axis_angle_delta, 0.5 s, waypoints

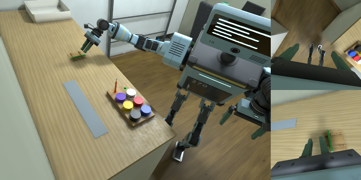R 216 -814 100, 65 -26 -72, -38 -93 -1, 24. L 486 112 282, 0 0 -100, 0 -100 0, 110. Base. Camera 1032 -152 791, -68 -21 -70, -44 89 16

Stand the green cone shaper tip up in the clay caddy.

right position: -1.7 -5.3 -3.8; rotation: -0.13 -0.17 -0.98 5.1
left position: 0.0 0.0 0.0
base: 0.0 0.0 0.0
